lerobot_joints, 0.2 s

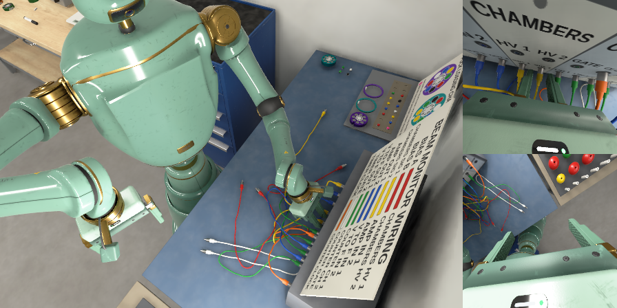R joints 119 48 -100 109 -109 115 -159, 419 -223 406, 0 0 -100, 0 -100 0, 110. L joints 27 16 -31 88 28 -95 -99, 547 227 73, 51 21 -83, 38 -93 0, 28. Torso joints 430. Base. Camera 749 -115 993, -52 23 -82, 55 83 -11
{"right_j1.pos": 119.5, "right_j2.pos": 48.4, "right_j3.pos": -100.3, "right_j4.pos": 108.7, "right_j5.pos": -108.6, "right_j6.pos": 114.5, "right_j7.pos": -158.6, "right_grip.pos": 100, "left_j1.pos": 26.6, "left_j2.pos": 16.4, "left_j3.pos": -31.4, "left_j4.pos": 88.3, "left_j5.pos": 27.7, "left_j6.pos": -94.8, "left_j7.pos": -99.3, "left_grip.pos": 25, "t1.pos": 430.2, "forward.pos": 0.0, "left.pos": 0.0, "turn_left.pos": 0.0}

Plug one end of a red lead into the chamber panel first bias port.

{"right_j1.pos": 119.5, "right_j2.pos": 48.5, "right_j3.pos": -100.3, "right_j4.pos": 108.8, "right_j5.pos": -108.6, "right_j6.pos": 114.5, "right_j7.pos": -158.6, "right_grip.pos": 100, "left_j1.pos": 24.7, "left_j2.pos": 14.6, "left_j3.pos": -28.9, "left_j4.pos": 95.2, "left_j5.pos": 29.2, "left_j6.pos": -104.2, "left_j7.pos": -95.6, "left_grip.pos": 25, "t1.pos": 430.2, "forward.pos": 0.1, "left.pos": 0.0, "turn_left.pos": 0.0}
